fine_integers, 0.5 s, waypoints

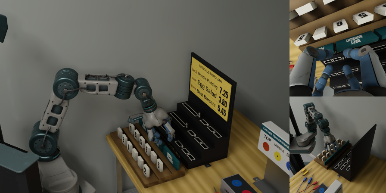R 448 -248 124, 26 -25 -93, 94 -15 30, 43, tips 0 -29 158, 32 0 158, 0 33 158, -32 0 158. Base. Camera -805 -851 1101, 76 42 -49, 49 -87 0
44774,-24759,12403,21343,17698,578,4283,0,-2927,15781,3236,0,15798,0,3256,15800,-3225,0,15799,0,0,0

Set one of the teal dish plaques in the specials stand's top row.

40762,-30318,11298,18108,21010,978,2942,0,-2307,15596,2338,0,15512,0,2359,15515,-2332,0,15515,6,0,3
